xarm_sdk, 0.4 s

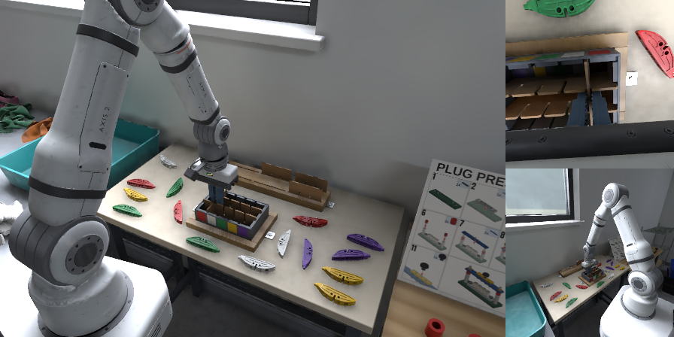R 453 -93 54, 0 0 -100, 16 99 0, 6. Base. Camera -243 -420 688, 78 25 -57, 31 -95 0
arm.set_servo_cartesian([452.6, -93.1, 53.7, 179.9, 0.0, 170.6])
arm.set_gripper_position(47)
base.move(0.0, 0.0, 0.0)

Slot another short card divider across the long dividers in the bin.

arm.set_servo_cartesian([452.8, -93.1, 51.4, 179.9, -0.1, 170.6])
arm.set_gripper_position(115)
base.move(0.1, 0.0, 0.0)
